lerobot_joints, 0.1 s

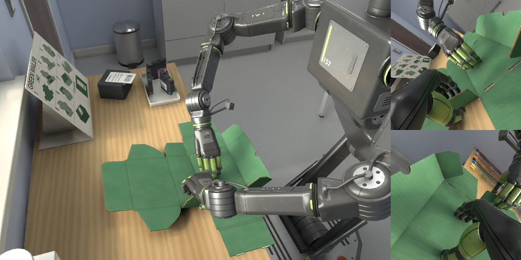R joints 75 29 -106 83 110 -36 -51, 461 -31 817, 0 1 -100, 3 100 1, 74, tips 16 0 124, 21 90 125, 5 89 125, -12 91 122, -28 92 108. L joints 73 36 -96 67 -44 47 86, 549 117 858, 17 -21 -96, 7 98 -20, 30, tips 15 -24 124, 21 -69 126, 4 -69 125, -12 -70 121, -28 -72 109. Torso joints 456. Base. Camera 723 672 1641, -21 -72 -66, -96 29 -1
{"right_j1.pos": 75.2, "right_j2.pos": 28.6, "right_j3.pos": -106.1, "right_j4.pos": 82.6, "right_j5.pos": 110.2, "right_j6.pos": -36.2, "right_j7.pos": -50.8, "right_grip.pos": 78, "right_thumb_x.pos": 16.4, "right_thumb_y.pos": 0.3, "right_thumb_z.pos": 124.4, "right_index_x.pos": 21.4, "right_index_y.pos": 90.1, "right_index_z.pos": 125.4, "right_middle_x.pos": 4.9, "right_middle_y.pos": 89.4, "right_middle_z.pos": 124.7, "right_ring_x.pos": -12.5, "right_ring_y.pos": 91.3, "right_ring_z.pos": 121.7, "right_little_x.pos": -27.5, "right_little_y.pos": 91.9, "right_little_z.pos": 108.3, "left_j1.pos": 72.7, "left_j2.pos": 36.0, "left_j3.pos": -96.0, "left_j4.pos": 66.6, "left_j5.pos": -43.8, "left_j6.pos": 47.1, "left_j7.pos": 86.3, "left_grip.pos": 31, "left_thumb_x.pos": 15.1, "left_thumb_y.pos": -24.4, "left_thumb_z.pos": 124.4, "left_index_x.pos": 21.1, "left_index_y.pos": -69.1, "left_index_z.pos": 125.6, "left_middle_x.pos": 4.0, "left_middle_y.pos": -68.9, "left_middle_z.pos": 125.4, "left_ring_x.pos": -12.2, "left_ring_y.pos": -69.9, "left_ring_z.pos": 121.5, "left_little_x.pos": -27.8, "left_little_y.pos": -71.6, "left_little_z.pos": 109.4, "t1.pos": 455.8, "forward.pos": 0.0, "left.pos": 0.0, "turn_left.pos": 0.0}

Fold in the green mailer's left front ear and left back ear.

{"right_j1.pos": 73.6, "right_j2.pos": 28.5, "right_j3.pos": -105.9, "right_j4.pos": 81.4, "right_j5.pos": 110.7, "right_j6.pos": -36.0, "right_j7.pos": -52.6, "right_grip.pos": 75, "right_thumb_x.pos": 15.1, "right_thumb_y.pos": 3.8, "right_thumb_z.pos": 124.6, "right_index_x.pos": 21.2, "right_index_y.pos": 89.7, "right_index_z.pos": 125.5, "right_middle_x.pos": 4.0, "right_middle_y.pos": 90.8, "right_middle_z.pos": 125.6, "right_ring_x.pos": -12.4, "right_ring_y.pos": 91.5, "right_ring_z.pos": 121.7, "right_little_x.pos": -28.3, "right_little_y.pos": 93.1, "right_little_z.pos": 108.1, "left_j1.pos": 72.7, "left_j2.pos": 35.8, "left_j3.pos": -95.9, "left_j4.pos": 66.3, "left_j5.pos": -43.8, "left_j6.pos": 47.3, "left_j7.pos": 86.3, "left_grip.pos": 21, "left_thumb_x.pos": 15.1, "left_thumb_y.pos": -29.4, "left_thumb_z.pos": 124.4, "left_index_x.pos": 21.1, "left_index_y.pos": -63.1, "left_index_z.pos": 125.6, "left_middle_x.pos": 4.0, "left_middle_y.pos": -63.9, "left_middle_z.pos": 125.4, "left_ring_x.pos": -12.2, "left_ring_y.pos": -64.9, "left_ring_z.pos": 121.5, "left_little_x.pos": -27.8, "left_little_y.pos": -66.6, "left_little_z.pos": 109.4, "t1.pos": 455.4, "forward.pos": 0.2, "left.pos": 0.0, "turn_left.pos": 0.0}
